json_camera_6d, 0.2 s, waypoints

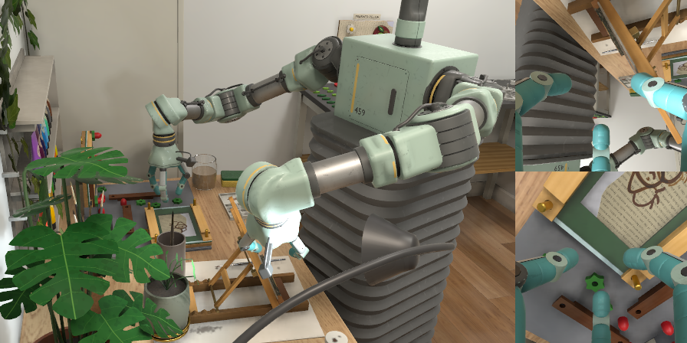R -254 60 1485, -1 92 40, -87 18 -45, 47, tips 0 -32 146, 27 16 147, -28 16 147. L 36 128 995, 9 41 91, -93 37 -8, 61, tips 0 39 147, 33 -19 146, -33 -19 146. Base. Camera 763, 6 -91 -42
{"right": {"position": [-0.254, 0.060, 1.485], "rotation": [0.486, 0.357, -0.798, -0.874, 0.183, -0.450], "gripper": 0.047, "thumb": [0.000, -0.032, 0.146], "index": [0.027, 0.016, 0.147], "middle": [-0.028, 0.016, 0.147]}, "left": {"position": [0.036, 0.128, 0.995], "rotation": [0.366, 0.834, -0.414, -0.927, 0.368, -0.078], "gripper": 0.061, "thumb": [0.000, 0.039, 0.147], "index": [0.033, -0.019, 0.146], "middle": [-0.033, -0.019, 0.146]}, "base": [0.000, 0.000, 0.000]}

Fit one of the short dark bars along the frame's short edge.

{"right": {"position": [-0.307, 0.038, 1.515], "rotation": [0.589, 0.348, -0.730, -0.808, 0.210, -0.551], "gripper": 0.047, "thumb": [0.000, -0.032, 0.146], "index": [0.027, 0.016, 0.146], "middle": [-0.028, 0.016, 0.147]}, "left": {"position": [0.036, 0.128, 0.995], "rotation": [0.365, 0.834, -0.413, -0.927, 0.368, -0.078], "gripper": 0.061, "thumb": [0.000, 0.039, 0.147], "index": [0.033, -0.019, 0.146], "middle": [-0.034, -0.020, 0.146]}, "base": [0.000, 0.000, 0.000]}
